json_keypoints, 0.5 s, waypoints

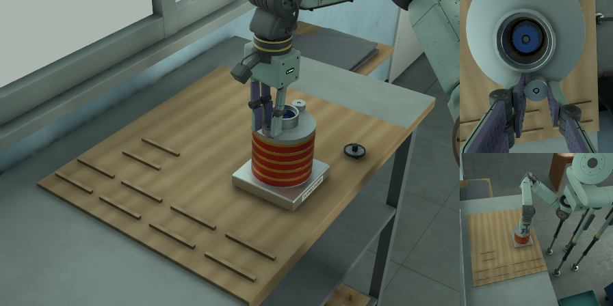R 581 136 179, 0 1 -100, -98 20 0, 23. Base. Camera 88 918 780, 48 -65 -59, -80 -59 -1
{"arm": {"points": [581.3, 135.4, 299.2, 602.4, 132.0, 179.2, 560.3, 140.6, 179.2]}, "base": [0.0, 0.0, 0.000]}

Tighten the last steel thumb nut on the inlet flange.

{"arm": {"points": [581.5, 135.0, 302.2, 610.0, 130.1, 182.2, 553.2, 141.7, 182.2]}, "base": [0.1, 0.2, 0.000]}
